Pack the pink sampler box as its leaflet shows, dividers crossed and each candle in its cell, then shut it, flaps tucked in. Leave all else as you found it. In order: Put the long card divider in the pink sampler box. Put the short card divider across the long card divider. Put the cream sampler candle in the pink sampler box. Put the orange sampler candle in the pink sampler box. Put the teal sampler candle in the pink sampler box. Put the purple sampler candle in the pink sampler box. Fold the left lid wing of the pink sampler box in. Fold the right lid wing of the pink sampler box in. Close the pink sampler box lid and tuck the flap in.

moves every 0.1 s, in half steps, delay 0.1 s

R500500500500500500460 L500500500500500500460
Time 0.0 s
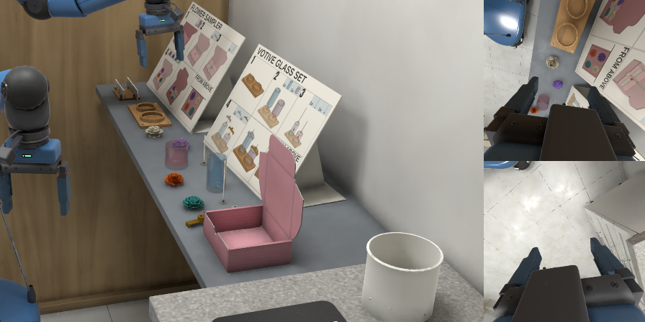C524 R414676576503600496600497497094e368637642 L452664768508600497588494548094e371628778

R501502513499500498460 L493506509504502500460
R504504531497502499460 L481516523509508501460
R506508558496502495460 L464532540513514501460
R506510581494504491460 L448544559522520502460
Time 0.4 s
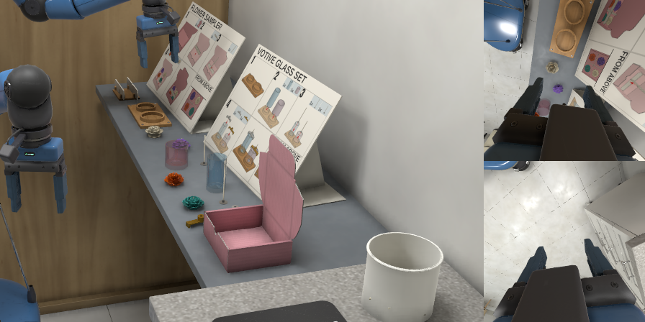C524 R415678582505600495600494496058e366641648 L448668772508600503590491542063e367632779

R504510602494504490466 L432548572527526504461
R502508613495504487500 L420546579531528507500
R503508615499502487500 L420540575529526508500
R503506617503498490500 L426530564525524509500
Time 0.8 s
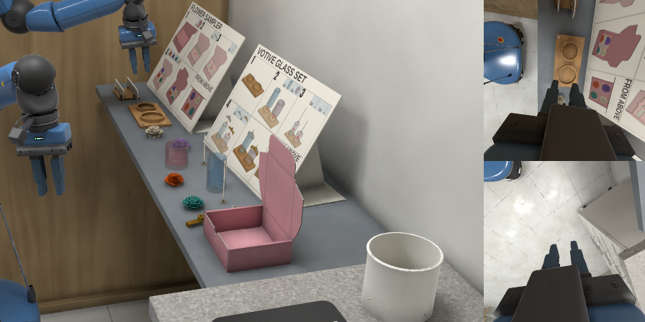C524 R415679607514599490599485494024e355648667 L432678789506597523597489521024e351642781

R506506618506496493500 L443518546521518509500
R508506617509494494500 L462510530516510507500
R508508607510492498500 L481506516509506505500
R506508592511492500500
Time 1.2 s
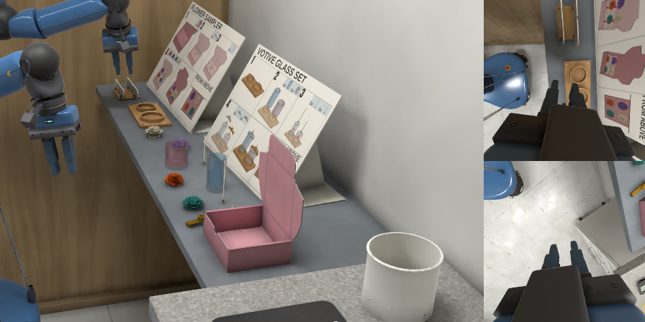C524 R416681632518598496598482497024e345650679 L422681796504594533599492509024e343645782

R506506569509494501500
R504504543506496500500 L500498500
R503502525504496500500
R501500508
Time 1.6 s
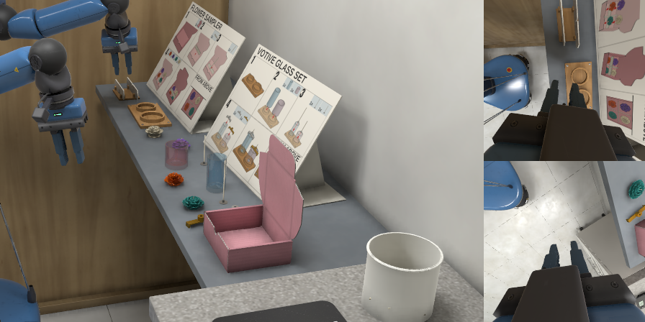C524 R417682643518598500598482500024e342650681 L422681796504594534599493509024e343645782

hold
hold
R500500500
B502498503
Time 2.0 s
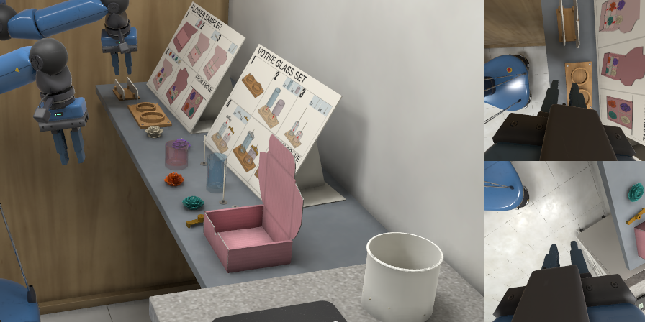C524 R417682643518598501598482500024e342650681 L422681796504594534599493509024e343645782

B507494512
B514487523
B521481534
B527477543
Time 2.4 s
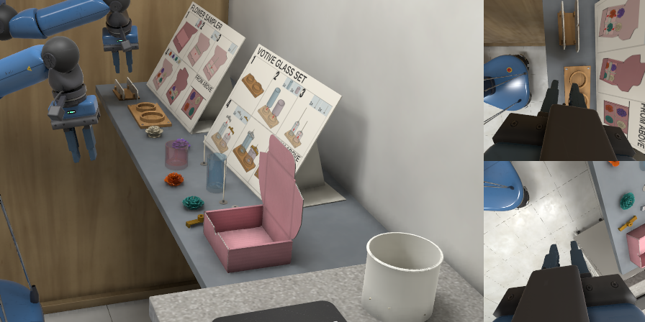C524 R429681648518598502598482507024e352650680 L423680801502594534598492516024e346645781

B531474550
B534471555
B535470558
B535470558
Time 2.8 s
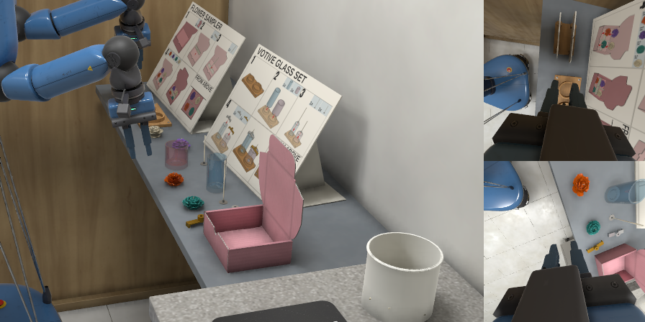C524 R459682661517598505596482523024e377650680 L429681811496594534594493532024e354645779

B534472555
B531474550
B526477543
B520482534
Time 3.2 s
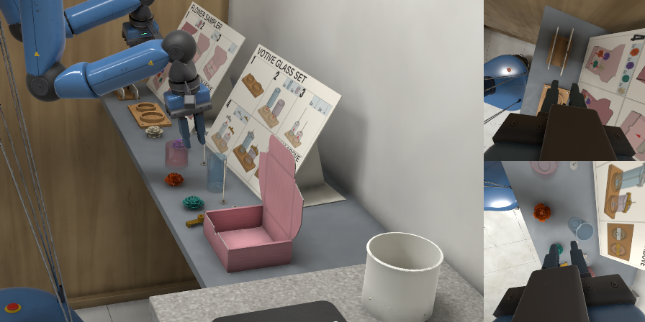C524 R485682679516598508591483538024e400650685 L431681822490594532588493547024e362645779

B514488523
B507494512
hold
hold
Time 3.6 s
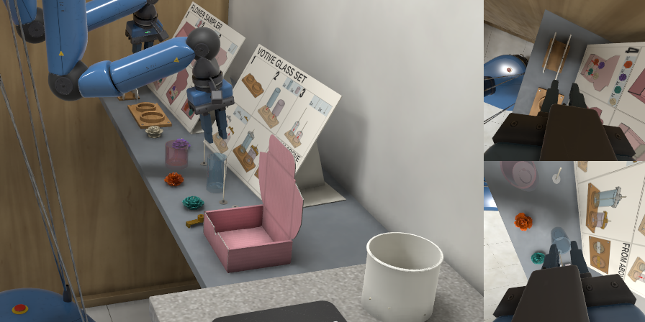C524 R491682685515598508589483542024e407650687 L431681826489594532586493551024e365645779

hold
hold
hold
hold
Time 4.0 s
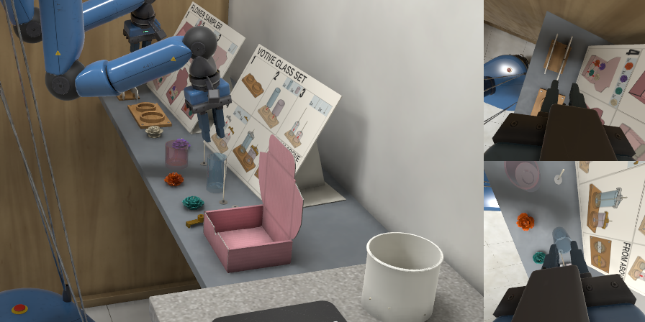C524 R490681684516598508589482542024e406650687 L430681825489594532586493551024e364645779

hold
hold
R496498501 L496500500
R490500517503500501500 L482504498501502491500
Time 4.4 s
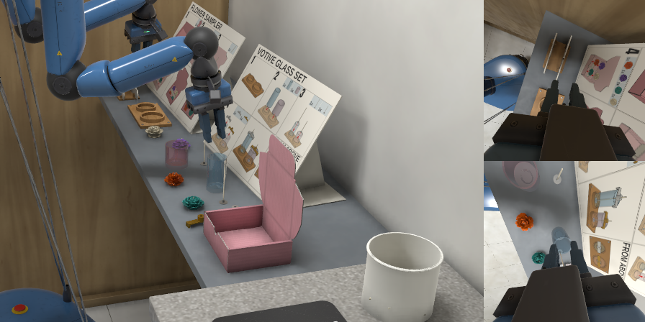C524 R491682685516598508589482542024e407650687 L430681825489594532586493550024e364645779

R481500538 L464510495503504481500
R469500564507500502500 L439514492503508469500
R457500586510500504500 L415514486503510458500
R450500602513498506500 L398506480502508456500
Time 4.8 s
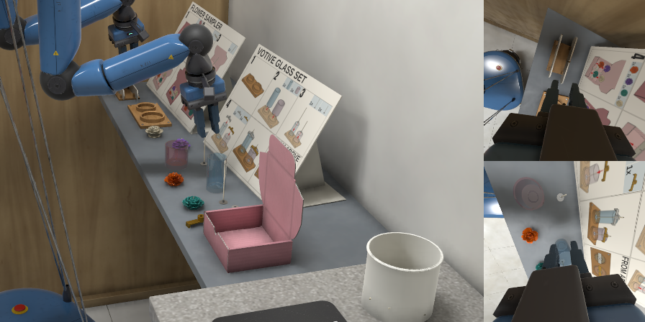C524 R485682698513598513590482541024e401650686 L418684823512593534585472546024e341650770

R447502611516498509500 L393500476500504457500
R450506612517498510500 L404500474499498466500
R454508613517498510500 L419504476497492477500
R457510614515498511500 L447508485495492487500
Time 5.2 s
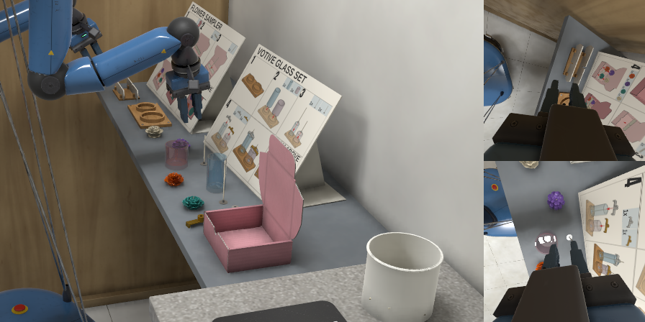C524 R473683723507597524590484540024e397650683 L396684818536587533574452547024e313645750

R455512615516498513500 L468508491495494493500
R454512617516498513500 L486504497499496496500
R452510618514498514500 L496502500
R451508614514498514500
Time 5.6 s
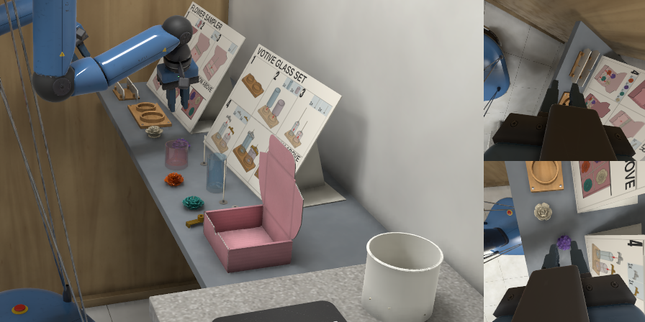C524 R464686745498595532591488540024e400650682 L392685817538586533571450550024e310643745

R451508614513498512500
R452510614511498513500
R454508613511498511500
R455506615513500510500
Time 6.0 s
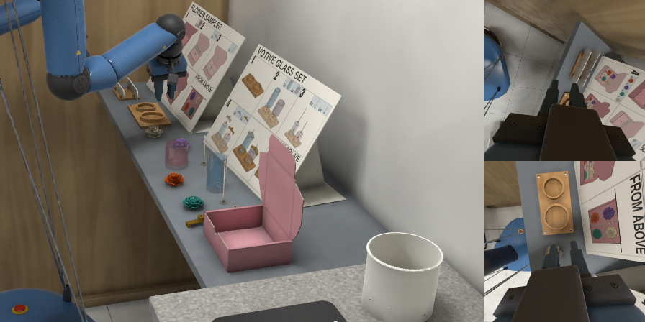C524 R451688773489591540591493541024e409650689 L392685816538586533571450550024e310643745

R453506615510500509500
R454506613509500507500
R455506615509500505500
R455504615509500505500
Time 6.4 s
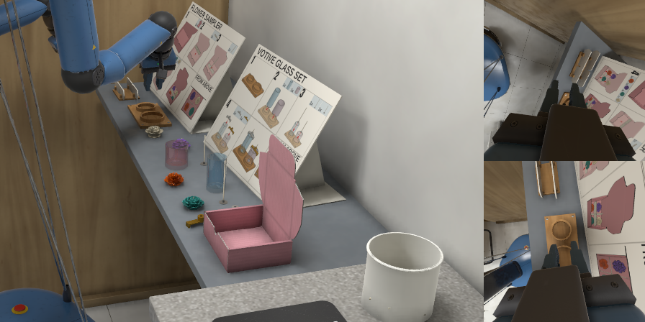C524 R441690798484587546591496540024e414649701 L392685817538586533571450550024e310643745

R455504615509500505500
R454504613506500504500
R455502608504502505500
R456502599504502505500
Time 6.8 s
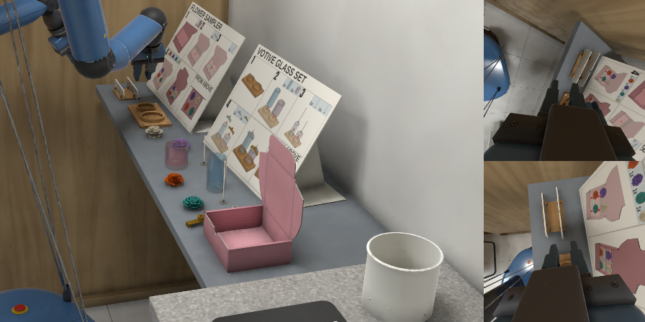C524 R430691823480585549592498540024e417644718 L392685817538586533571450550024e310643745

R460502585503502503500
R470500561501502502500
R482500537501500502500
R491500516
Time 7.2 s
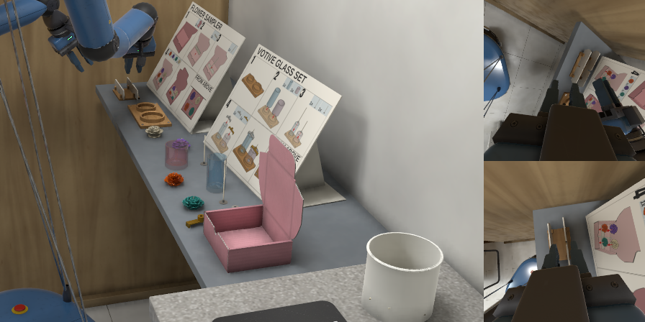C524 R423692837479584550592500539024e417639730 L392685817538586533571450550024e310643745

hold
hold
hold
R503518503500504500500
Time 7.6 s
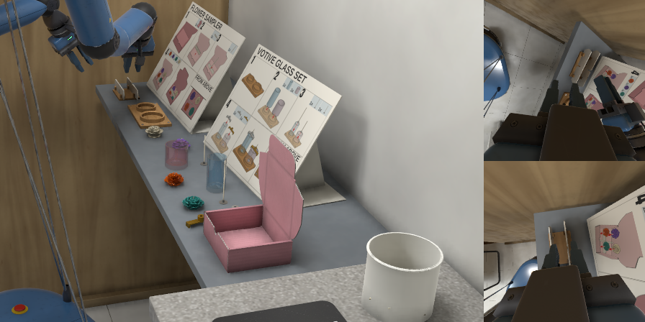C524 R423692837479584550592500539024e417639730 L392685816538586533571450550024e310643745

R502538506
R502548506501504502500
R503550503501504502500
R503542501
